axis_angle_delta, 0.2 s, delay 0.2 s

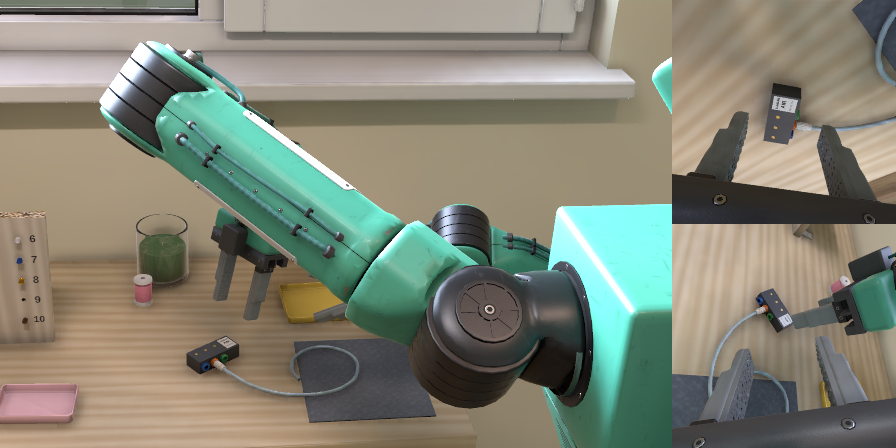R 463 335 152, 39 74 -55, 77 6 63, 50. L 567 439 81, -15 22 -96, -81 -59 -1, 56. Camera -775 534 901, 88 -15 -46, -14 -99 5

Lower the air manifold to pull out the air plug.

left position: 0.4 -0.6 4.1; rotation: 0.24 0.97 0.10 0.2
